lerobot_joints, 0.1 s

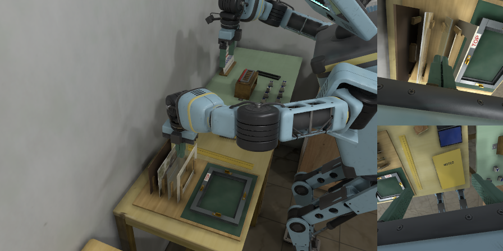R joints 130 8 -75 78 -81 108 -107, 502 2 1097, 0 0 -100, 0 -100 0, 110. L joints -50 129 64 90 98 -73 -55, 551 347 874, 1 0 -100, -100 0 -1, 1. Torso joints 397. Base. Camera 228 1082 1588, 30 -75 -59, -93 -37 0
{"right_j1.pos": 129.7, "right_j2.pos": 7.7, "right_j3.pos": -75.5, "right_j4.pos": 78.1, "right_j5.pos": -81.1, "right_j6.pos": 108.1, "right_j7.pos": -106.8, "right_grip.pos": 100, "left_j1.pos": -50.1, "left_j2.pos": 128.6, "left_j3.pos": 63.8, "left_j4.pos": 89.7, "left_j5.pos": 98.1, "left_j6.pos": -73.4, "left_j7.pos": -54.6, "left_grip.pos": 1, "t1.pos": 397.0, "forward.pos": 0.0, "left.pos": 0.0, "turn_left.pos": 0.0}

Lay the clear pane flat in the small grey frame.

{"right_j1.pos": 129.7, "right_j2.pos": 7.8, "right_j3.pos": -75.4, "right_j4.pos": 78.2, "right_j5.pos": -81.1, "right_j6.pos": 108.1, "right_j7.pos": -106.7, "right_grip.pos": 100, "left_j1.pos": -48.3, "left_j2.pos": 128.4, "left_j3.pos": 64.0, "left_j4.pos": 90.0, "left_j5.pos": 98.9, "left_j6.pos": -75.0, "left_j7.pos": -54.7, "left_grip.pos": 0, "t1.pos": 397.0, "forward.pos": 0.0, "left.pos": 0.0, "turn_left.pos": 0.0}
